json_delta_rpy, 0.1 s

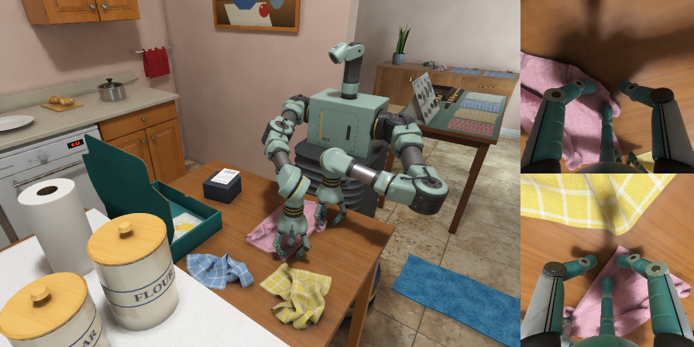R 586 102 22, 0 0 -100, 0 -100 0, 35, tips 0 -26 146, 22 13 146, -23 12 146. L 378 120 22, 0 0 -100, -25 97 1, 40, tips 0 28 147, 24 -14 146, -24 -14 146. Base. Camera 1204 470 710, -68 -54 -50, -61 79 -1

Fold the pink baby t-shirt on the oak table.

{"left": {"position": {"x": 0.4, "y": -0.4, "z": -1.2}}}
